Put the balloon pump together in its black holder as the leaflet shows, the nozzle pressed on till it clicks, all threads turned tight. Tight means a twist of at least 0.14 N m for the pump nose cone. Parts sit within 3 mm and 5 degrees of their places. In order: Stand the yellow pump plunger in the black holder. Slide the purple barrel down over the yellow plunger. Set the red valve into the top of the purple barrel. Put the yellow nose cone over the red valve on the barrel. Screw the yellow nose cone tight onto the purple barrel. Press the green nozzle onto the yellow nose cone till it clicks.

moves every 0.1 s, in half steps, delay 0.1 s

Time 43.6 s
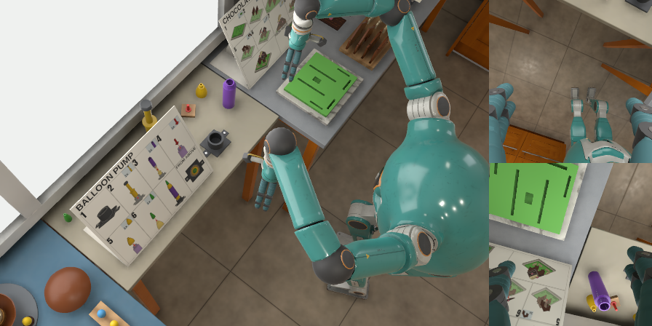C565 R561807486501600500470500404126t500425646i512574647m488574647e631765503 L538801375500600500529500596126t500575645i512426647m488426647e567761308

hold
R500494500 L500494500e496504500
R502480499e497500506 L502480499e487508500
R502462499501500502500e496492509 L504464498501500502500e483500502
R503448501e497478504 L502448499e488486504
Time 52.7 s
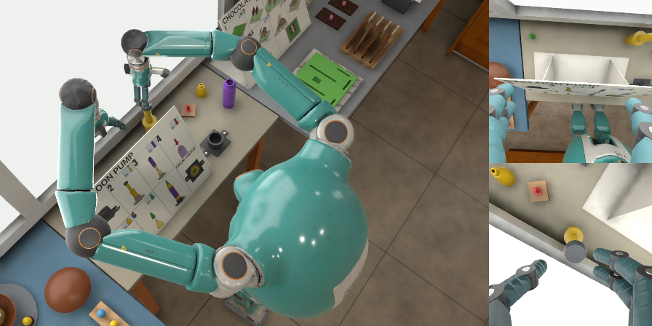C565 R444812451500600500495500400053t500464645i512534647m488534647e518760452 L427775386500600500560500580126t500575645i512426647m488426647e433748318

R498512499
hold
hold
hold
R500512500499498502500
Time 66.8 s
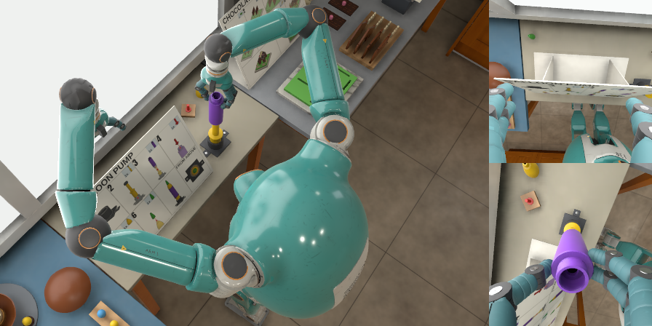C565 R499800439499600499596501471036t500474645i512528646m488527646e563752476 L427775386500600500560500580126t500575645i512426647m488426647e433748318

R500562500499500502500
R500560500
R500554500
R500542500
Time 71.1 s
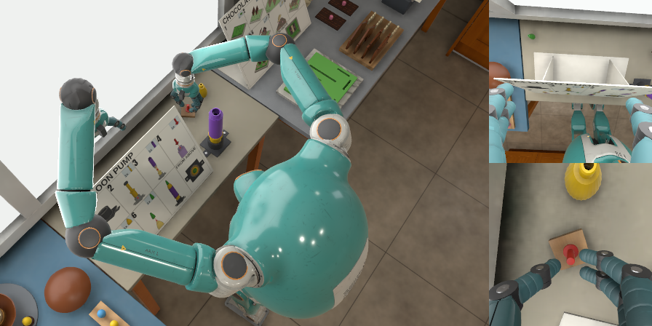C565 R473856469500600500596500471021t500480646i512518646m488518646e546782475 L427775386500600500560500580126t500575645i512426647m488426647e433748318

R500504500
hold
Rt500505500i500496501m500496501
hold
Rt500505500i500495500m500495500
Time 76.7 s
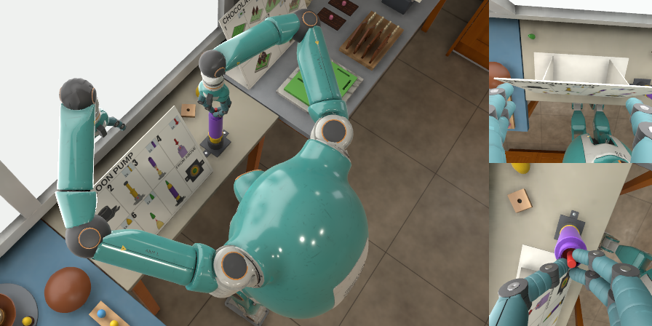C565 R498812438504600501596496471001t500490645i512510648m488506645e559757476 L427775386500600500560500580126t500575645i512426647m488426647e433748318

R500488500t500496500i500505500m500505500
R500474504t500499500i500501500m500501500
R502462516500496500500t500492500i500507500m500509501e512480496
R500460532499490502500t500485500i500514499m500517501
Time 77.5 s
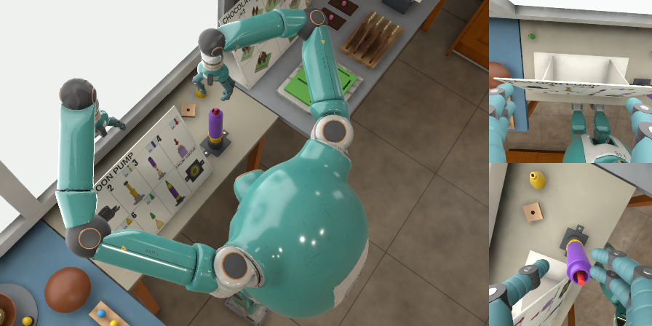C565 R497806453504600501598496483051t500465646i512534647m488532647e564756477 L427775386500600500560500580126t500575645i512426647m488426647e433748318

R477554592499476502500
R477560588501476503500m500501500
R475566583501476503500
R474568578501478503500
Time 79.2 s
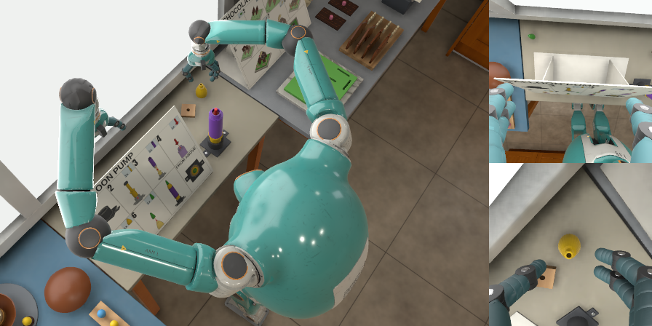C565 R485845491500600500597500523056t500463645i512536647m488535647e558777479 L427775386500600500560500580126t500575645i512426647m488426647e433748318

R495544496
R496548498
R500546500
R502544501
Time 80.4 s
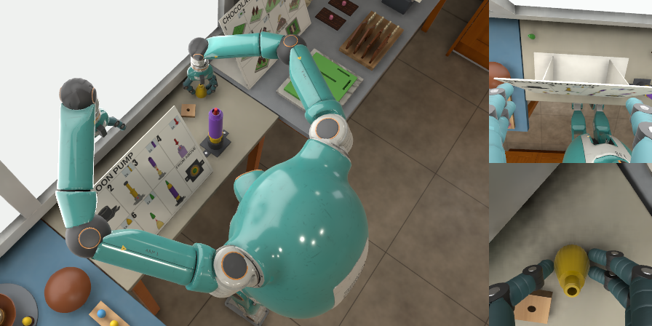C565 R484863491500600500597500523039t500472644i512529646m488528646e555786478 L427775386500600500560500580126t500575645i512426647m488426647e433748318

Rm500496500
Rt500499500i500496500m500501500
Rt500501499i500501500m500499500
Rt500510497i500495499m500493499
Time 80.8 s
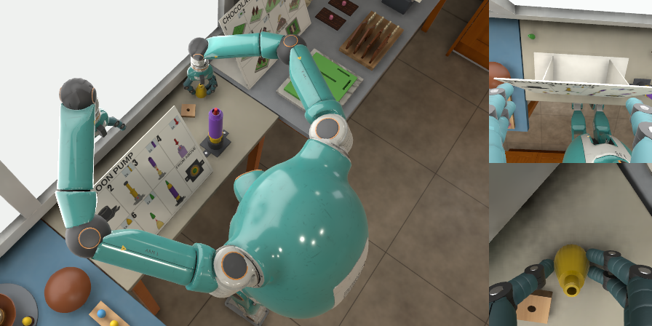C565 R484863491500600500597500523036t500473646i512526646m488527646e555786478 L427775386500600500560500580126t500575645i512426647m488426647e433748318

Rt500518494i500490497m500487497
Rt500516495i500489497m500488497
Ri500488497m500488497
Rm500487497
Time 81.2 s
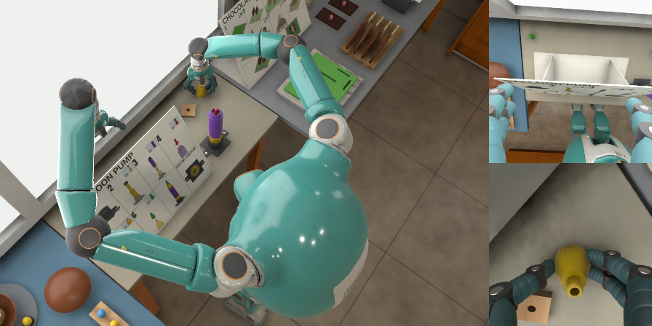C565 R484863491500600500597500523033t500475645i512525646m488526646e555786478 L427775386500600500560500580126t500575645i512426647m488426647e433748318

Rt500515496i500488497
Rt500516495i500488497m500487496
hold
R500494500t500517494i500487496m500486496
R500480500
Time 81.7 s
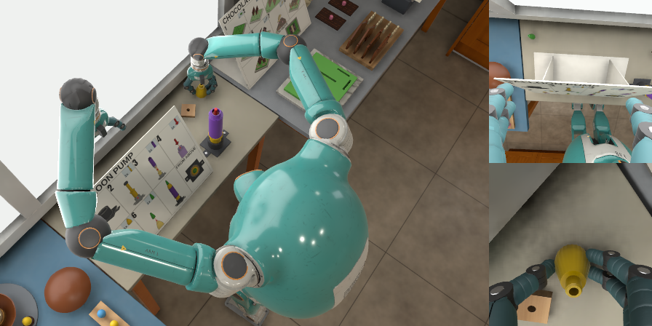C565 R484863491500600500597500523033t500475645i512525646m488526646e555786478 L427775386500600500560500580126t500575645i512426647m488426647e433748318

R502462496500494500500i500486496
R504446491500486500500t500518494m500485496
R509432478500476500500
R513422464500468500500
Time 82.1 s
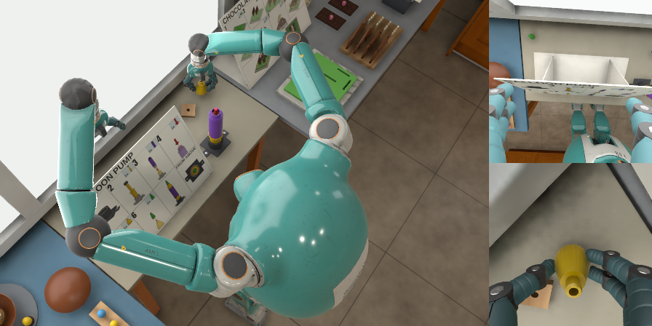C565 R484856490500600500596500527032t500475645i512525646m488526646e557782479 L427775386500600500560500580126t500575645i512426647m488426647e433748318

R516416455500464500500t500519493i500485496m500484495
R519416449498464499500
R521418444498464499500t500520493
R522420442500464500500i500484495m500483495e518458499
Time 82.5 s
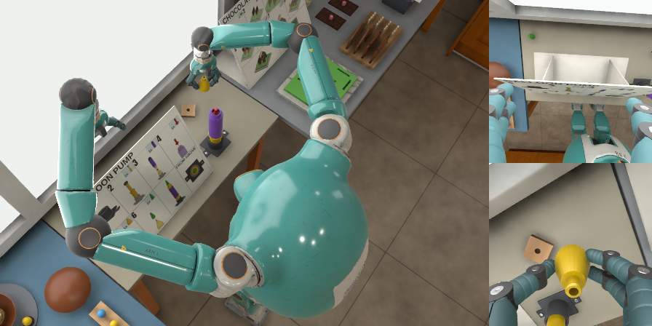C565 R488838481500600500586500550032t500476645i512525646m488526646e562774480 L427775386500600500560500580126t500575645i512426647m488426647e433748318

R521422439500464500500e517456496
R521424439498464499500
R520426437498464499500
R521430433499464497500
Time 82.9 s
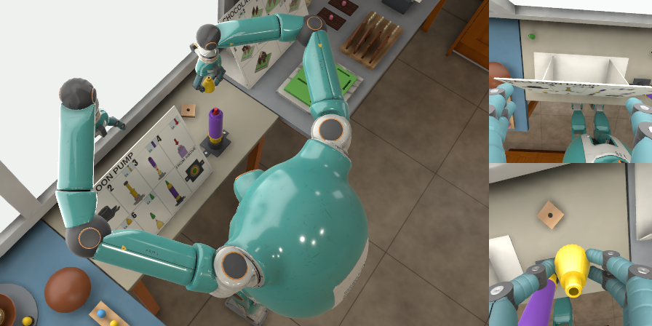C565 R492821468499600500570501572032t500476645i512525646m488526646e567765480 L427775386500600500560500580126t500575645i512426647m488426647e434748318

R521430429501464498500
R520432426500464500500
R518444425498466499500
R513458425498468499500
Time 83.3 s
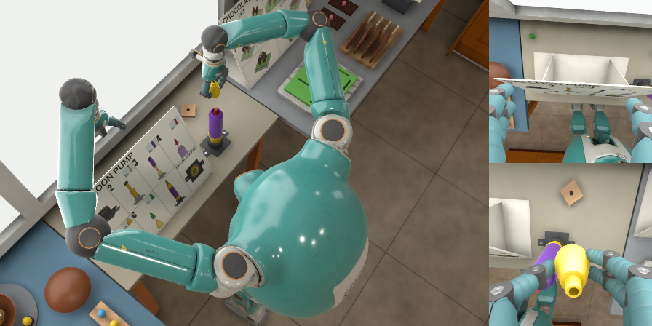C565 R497806453499600500548500588032t500476645i512525646m488526646e567759478 L427775386500600500560500580126t500575645i512426647m488426647e433748318

R508484438500476500500
R503516460500484500500
R501534481498490499500
R500534494
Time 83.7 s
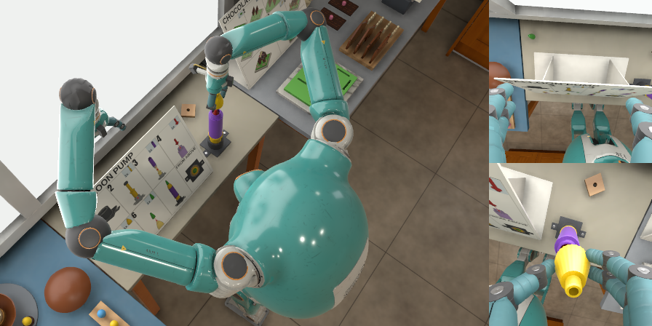C565 R499803440499600500531500595032t500476645i512525646m488526646e563757477 L427775386500600500560500580126t500575645i512426647m488426647e433748318

R498522499e502500501
R498510499e502498501
R500502500
hold
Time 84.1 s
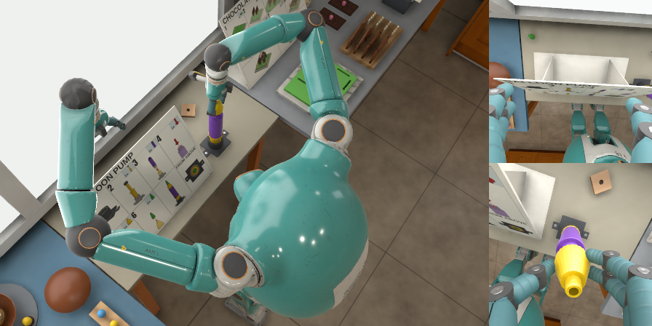C565 R499808439500600499529501596032t500476645i512525646m488526646e563758477 L427775386500600500560500580126t500575645i512426647m488426647e433748318

hold
hold
R498506499
R498512499503500499500
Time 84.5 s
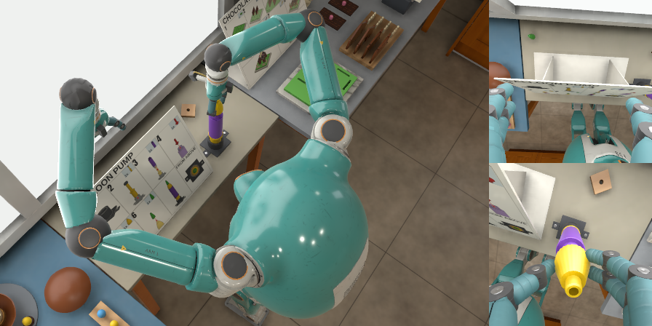C565 R499808439500600499529501596032t500476645i512525646m488526646e563758477 L427775386500600500560500580126t500575645i512426647m488426647e433748318

R499516497
R498516499
R500514500
R500512500
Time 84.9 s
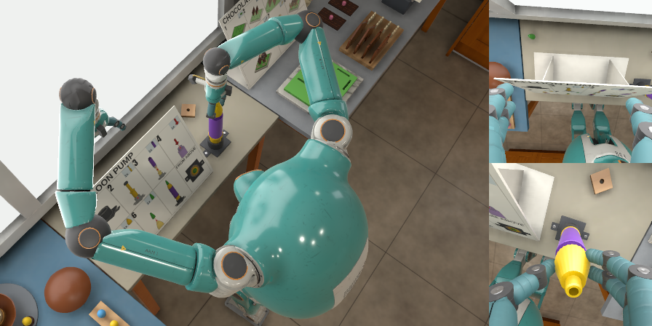C565 R499811439500600501529499596032t500476645i512525646m488526646e562759478 L427775386500600500560500580126t500575645i512426647m488426647e433748318

R500508500
hold
hold
R500504500500504500500t500527489i500478492m500477492
R500506500500512500500t500529487i500477491m500476491
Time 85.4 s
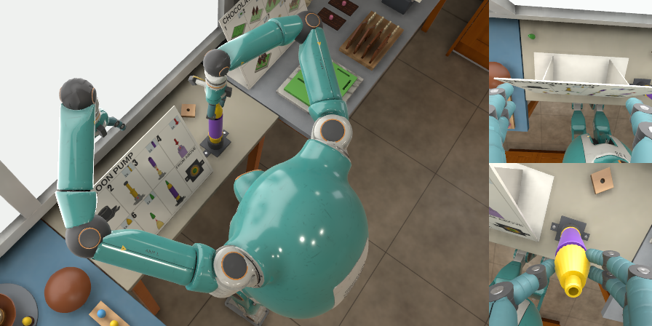C565 R499812439500600501529499596032t500476645i512525646m488525646e562760478 L427775386500600500560500580126t500575645i512426647m488426647e433748318

R500510500498532499500t500530487i500476491m500475491
R499510502498562499500
R499510502500582500500
R499510502500588500500
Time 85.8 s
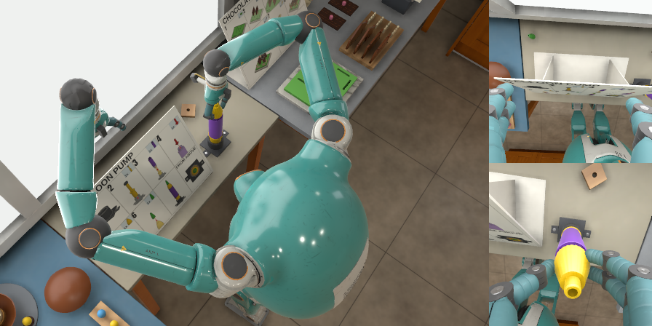C565 R499813439500600500545500589031t500476645i512524645m488525646e562760478 L427775386500600500560500580126t500575645i512426647m488426647e433748318

R499512502497590501500
R499512502497590501500
R499512502498590499500
R498510504498592499500
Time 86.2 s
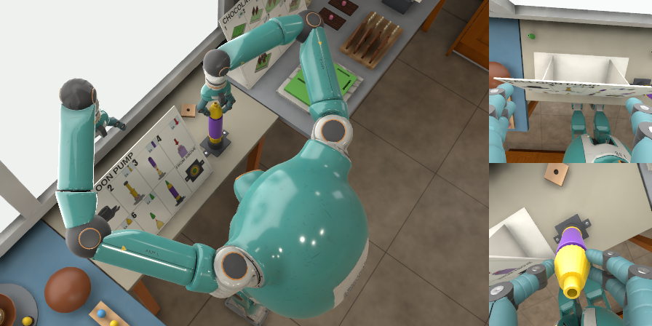C565 R498813439500600500593500538031t500476645i512524645m488525646e562759477 L427775386500600500560500580126t500575645i512426647m488426647e433748318

R497510503500590500500
R499512502500590500500
R499512502499590502500
R500510504499590502500
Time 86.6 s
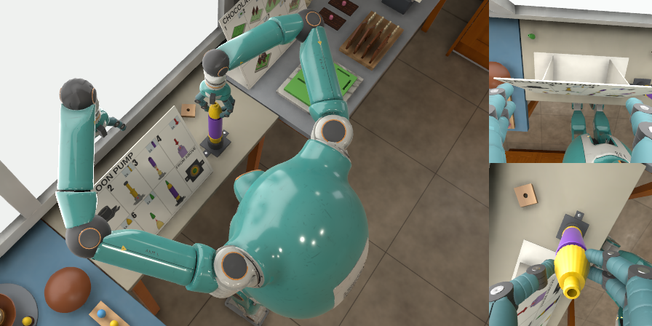C565 R498813439500600500596500473031t500476645i512524645m488525646e562758477 L427775386500600500560500580126t500575645i512426647m488426647e433748318

R498510504500590500500
R498512504498592499500
R499512502499590502500
R501512503500590500500
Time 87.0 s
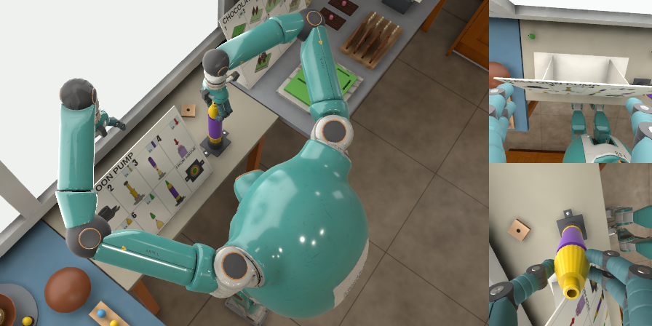C565 R498813439500600500566500425031t500476645i512524645m488525646e562756477 L427775386500600500560500580126t500575645i512426647m488426647e433748318

R501512503500590500500
R500510504500590500500
R501512503500590500500
R501512503500592500500
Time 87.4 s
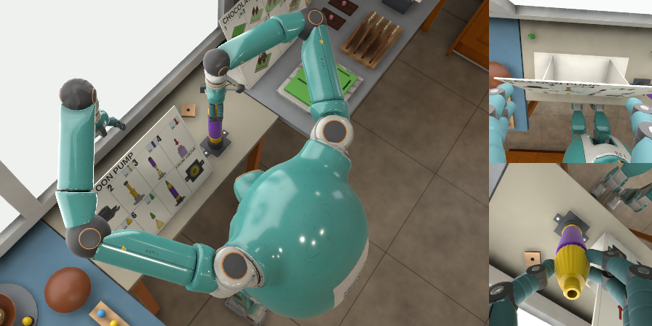C565 R498813439500600500499500400031t500476645i512524645m488525646e563755477 L427775386500600500560500580126t500575645i512426647m488426647e433748318

R501512503500584500500
R501512503500570500500
R501512503498548499500
R501512503498524499500
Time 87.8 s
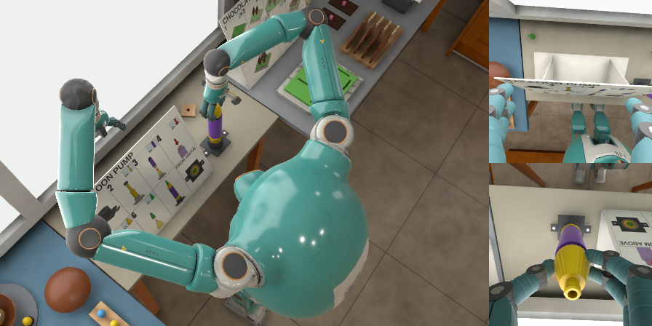C565 R499813439500600501443500418031t500476645i512524645m488525646e564754476 L427775386500600500560500580126t500575645i512426647m488426647e433748318

hold
hold
R499500502t500523491i500482495m500481494
R501500503t500508498i500494499m500493499
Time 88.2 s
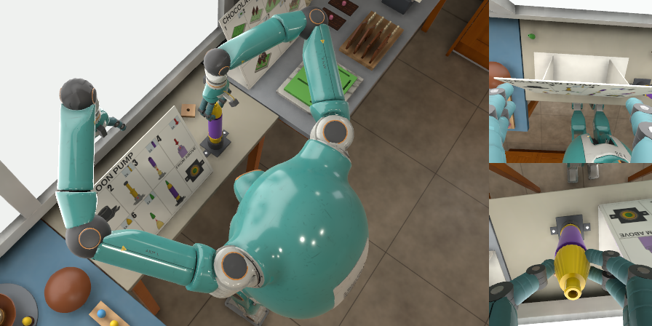C565 R499813440500600500435500424031t500476645i512524645m488525646e564754476 L427775386500600500560500580126t500575645i512426647m488426647e433748318

Rt500499500i500501500m500501500
R502500501502498501500t500498500i500502500m500502500
R500500500502482501500t500497500i500503500m500503500
R497500501500458500500t500497500i500503500m500504500
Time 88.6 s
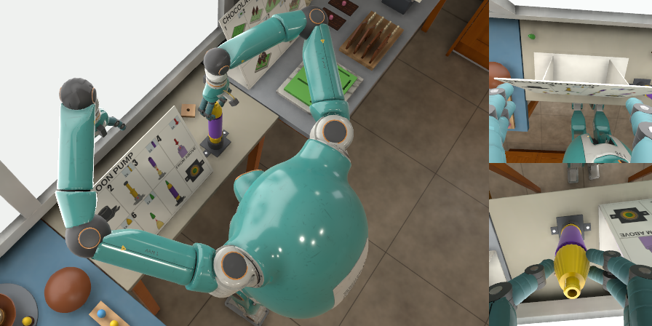C565 R499813440500600500435500424036t500473645i512526646m488527646e564753476 L427775386500600500560500580126t500575645i512426647m488426647e433748318

R497500501501428498500t500494500i500506500m500505500
R498500499501404498500
R498500499500392500500
R498500499500390500500e497506501
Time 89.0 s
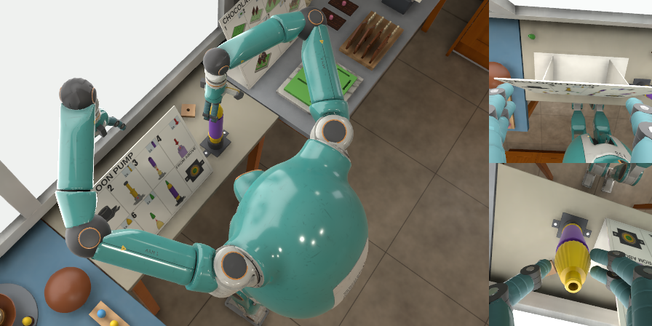C565 R498812440500600500479500402046t500468645i512531646m488531646e563755477 L427775386500600500560500580126t500575645i512426647m488426647e433748318

R498498499503388499500i500500501
R499498497503388499500
R499500497500390500500
R499500497500390500500
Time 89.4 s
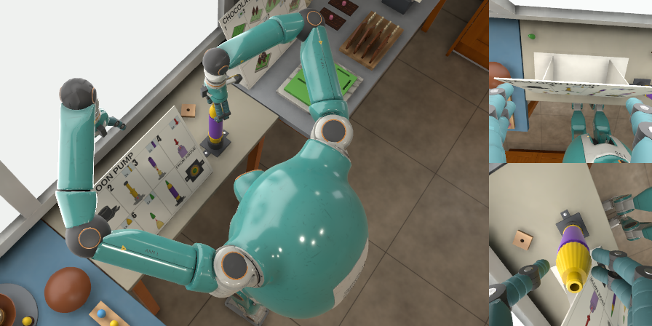C565 R498812440500600501549501413048t500467645i512533646m488532646e562757477 L427775386500600500560500580126t500575645i512426647m488426647e433748318

R501500498501388498500
R501500498501388498500
R501500498500388500500e497508501
R501500498500388500500
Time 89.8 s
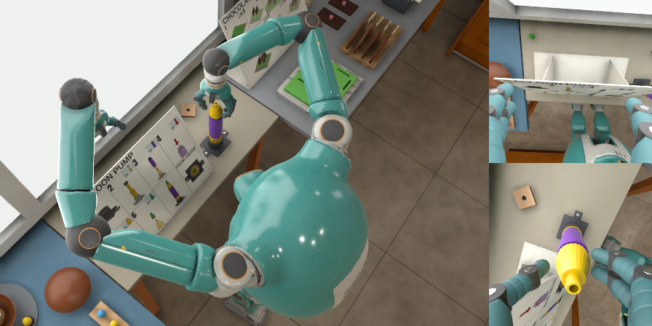C565 R498812439501600500599499487048t500467645i512532647m488532646e561761478 L427775386500600500560500580126t500575645i512426647m488426647e433748318

R501498498502388501500
R501498498502388501500
R503500499500390500500
R503500499501390498500e499508502
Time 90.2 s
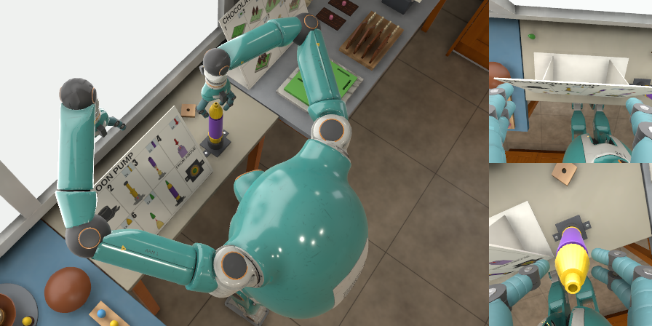C565 R498811439500600500576500565048t500467645i512532647m488532646e561763478 L427775386500600500560500580126t500575645i512426647m488426647e433748318

R502500501503388499500
R502498501502388501500
R502500501500388500500
R502500501501388498500
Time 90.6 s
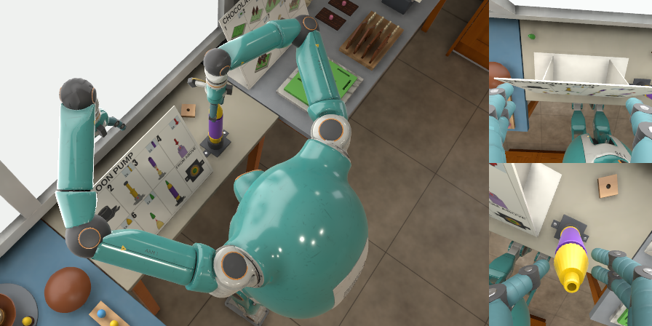C565 R499811439500600501515499599048t500467645i512532647m488532646e561766479 L427775386500600500560500580126t500575645i512426647m488426647e433748318

R502500501501388498500e497508501
R500498500500390500500t500504500i500496500m500496500
R501498503500390500500m500497500
R501500503503390499500t500512498i500490498m500491499
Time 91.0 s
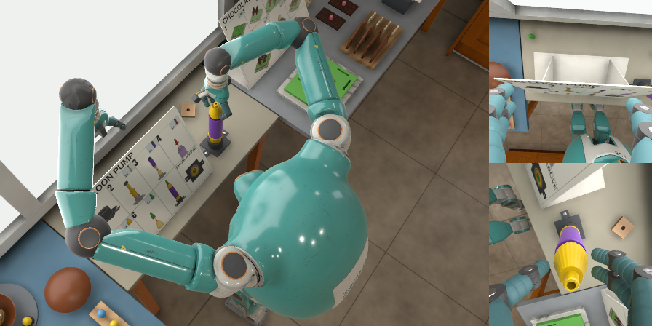C565 R499811439500600500430500572047t500467645i512531647m488532646e560768479 L427775386500600500560500580126t500575645i512426647m488426647e433748318

R499500502502402501500t500504500i500495500m500496500e501496498
R499500502500422500500t500504500i500495500m500496500e505482498
R499498502500454500500t500497501i500502501m500497501
R500502500i500502500m500496500
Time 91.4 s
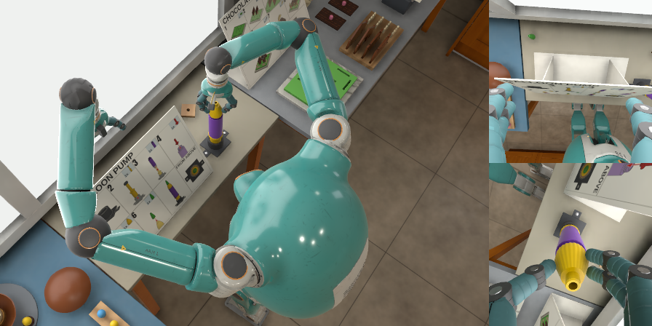C565 R499811439500600500400500509034t500474645i512525646m488526646e560768479 L427775386500600500560500580126t500575645i512426647m488426647e433748318

Rt500504499i500496499m500498499
Rt500516496i500487497m500491497
Rt500516495m500491497
R500506500500508500500t500514495i500488497m500489497
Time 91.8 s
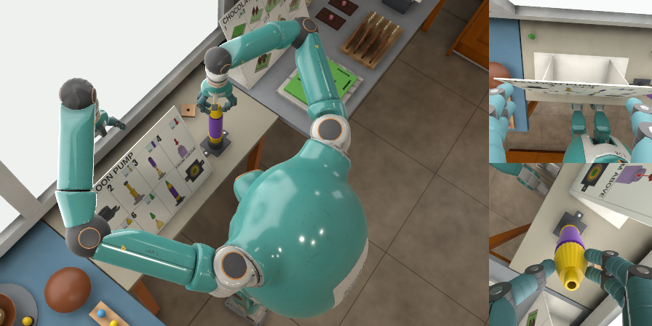C565 R499811439500600500400500502031t500475645i512523646m488523646e560768479 L427775386500600500560500580126t500575645i512426647m488426647e433748318

R500512500500520500500t500517494i500486496m500486496
R501514498500548500500t500519493i500483495m500484495
R501516498498574499500t500522491i500481493m500482494
R500514500498588499500t500525489i500479492m500480493
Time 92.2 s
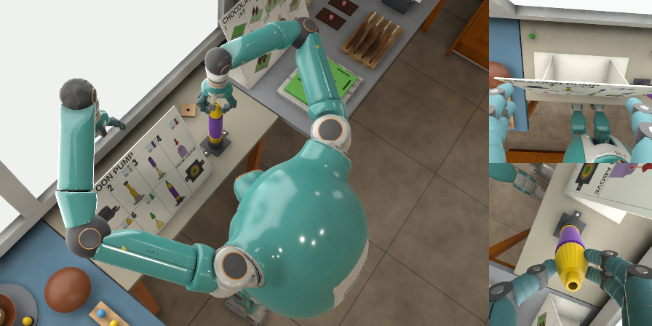C565 R499811439499600500402499519029t500477644i512523646m488523646e561768479 L427775386500600500560500580126t500575645i512426647m488426647e433748318

R500512500498590499500t500528487i500477491m500478492
R500512500498590499500
R500512500498590499500
R501512498499590497500
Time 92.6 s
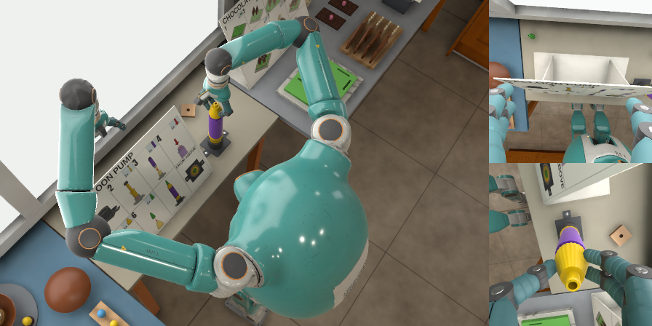C565 R499811439499600500433499574028t500477644i512522646m488522645e561766479 L427775386500600500560500580126t500575645i512426647m488426647e433748318

R499512497499590497500
R498512499498590499500
R498512499498590499500
R498510499498590499500
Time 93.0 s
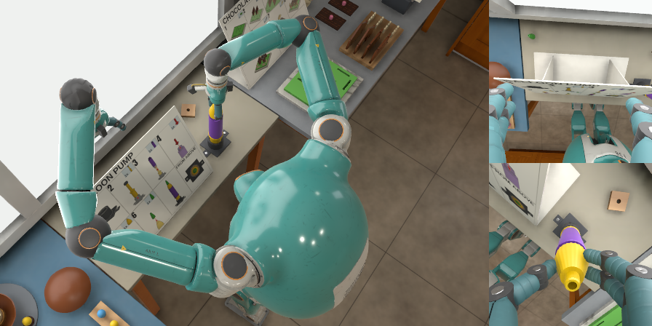C565 R499811439500600501492499600028t500477644i512522646m488522645e561765479 L427775386500600500560500580126t500575645i512426647m488426647e433748318

R498512499497590501500
R498512499497592501500
R498512499498590499500
R496512498498590499500
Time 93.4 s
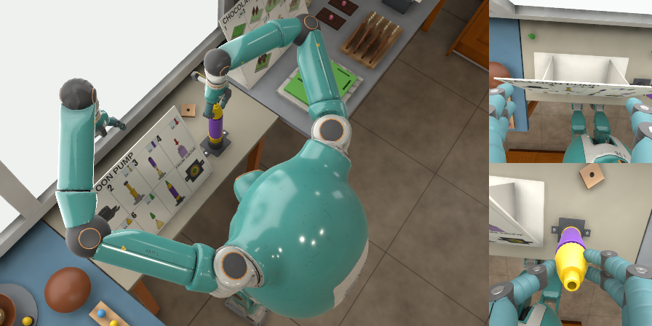C565 R499811439500600501548500588028t500477644i512522646m488523645e561764478 L427775386500600500560500580126t500575645i512426647m488426647e433748318

R496512498497590501500
R497512501497590501500
R499512502497592501500
R497510501499590502500
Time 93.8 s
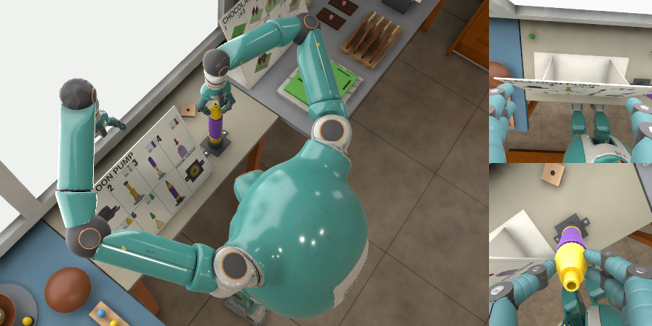C565 R498811438500600501592499540028t500477644i512522646m488522645e560762478 L427775386500600500560500580126t500575645i512426647m488426647e433748318

R497512501499590502500
R497512501499590502500
R498512504497592501500
R498512504499592502500
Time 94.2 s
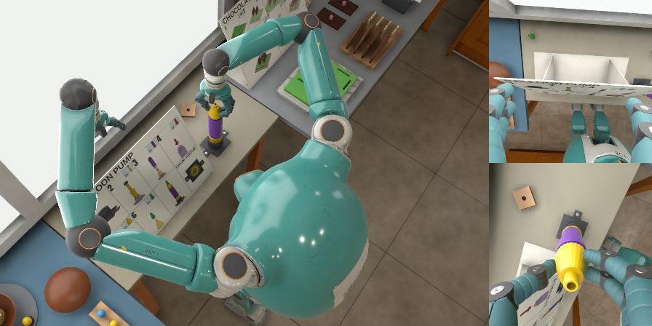C565 R498811439501600501597500476028t500477644i512522645m488522645e561761478 L427775386500600500560500580126t500575645i512426647m488426647e433748318

R498512504499590502500
R499512502499590502500
R498512504499590502500
R500512504500592500500
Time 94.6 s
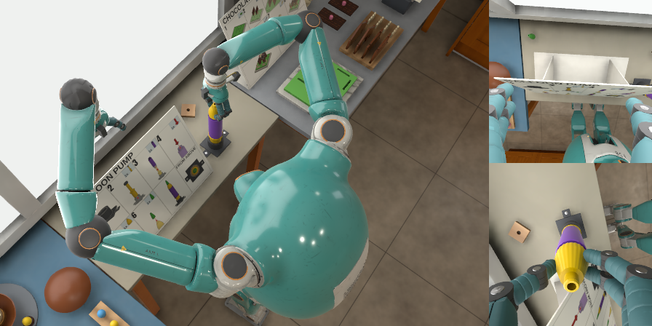C565 R498812439500600500555500417028t500477644i512522645m488522645e562759478 L427775386500600500560500580126t500575645i512426647m488426647e433748318

R501512503500592500500
R501512503500590500500
R501512503500590500500
R501512503500590500500
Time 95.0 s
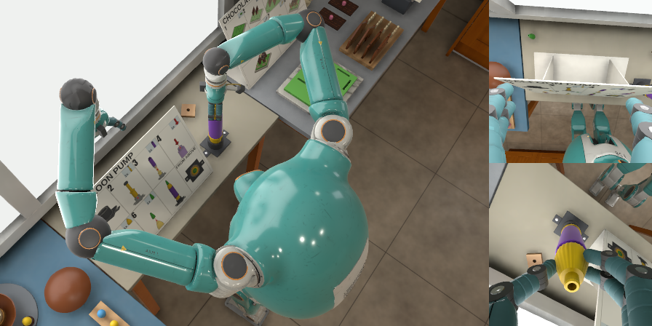C565 R498812439500600500500500400028t500477644i512522645m488522645e562758477 L427775386500600500560500580126t500575645i512426647m488426647e433748318

R501512503500580500500
R502512501500566500500
R502512501500542500500
hold
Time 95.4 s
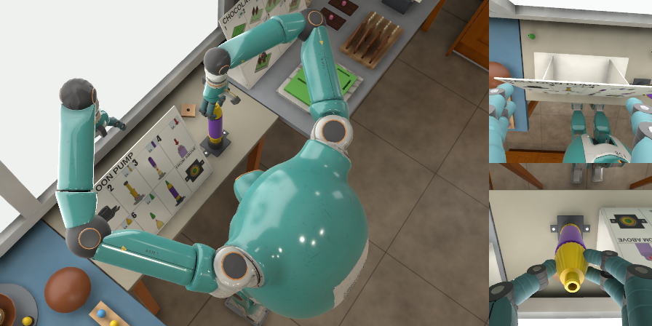C565 R499812439500600500439500421028t500477644i512522645m488522645e563757477 L427775386500600500560500580126t500575645i512426647m488426647e433748318

hold
R499502502t500523490i500480493m500481494
Rt500510497i500491498m500492498
Rt500499500i500501500m500501500
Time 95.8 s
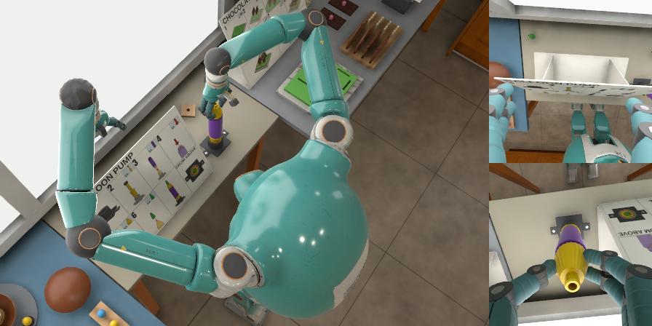C565 R499812439500600500434500425028t500477644i512522645m488522645e563756477 L427775386500600500560500580126t500575645i512426647m488426647e433748318

R500502500501498498500t500498500i500502500m500502500
R500502500501482498500t500498500i500503500m500503500
R500502500500460500500t500497500i500504500m500504500
R498502499500428500500t500493500i500507500m500507500
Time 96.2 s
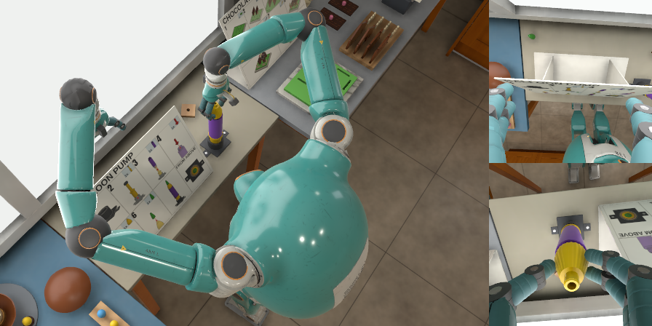C565 R499812439500600500438500422033t500474644i512525646m488524646e563757477 L427775386500600500560500580126t500575645i512426647m488426647e433748318

R498500499500402500500t500493501i500507501m500507501
R498500499502390501500
R498502499503388499500
R498502499503386499500e495510502
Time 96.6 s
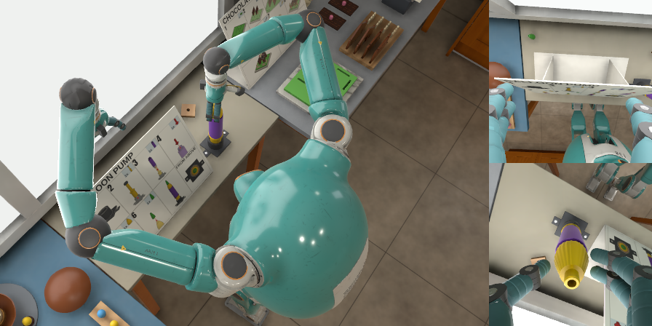C565 R498812439500600500498500400047t500467645i512532646m488532646e562759478 L427775386500600500560500580126t500575645i512426647m488426647e433748318

R497500497501388498500
R499500497500388500500
R499500497500388500500
R501502498501388498500
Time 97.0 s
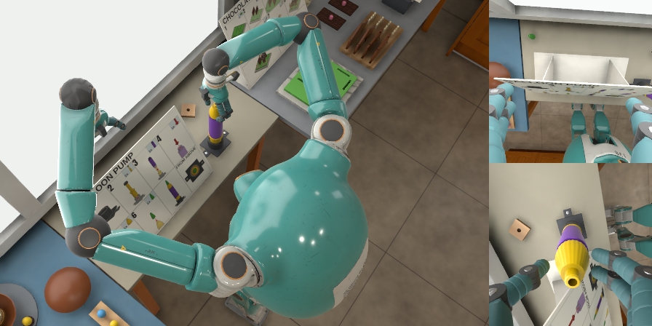C565 R498812439500600500573500431048t500467645i512532647m488532647e561762478 L427775386500600500560500580126t500575645i512426647m488426647e433748318

R501502498501388498500e496508500
R501502498502388501500
R501500498502388501500
R503500499501388498500
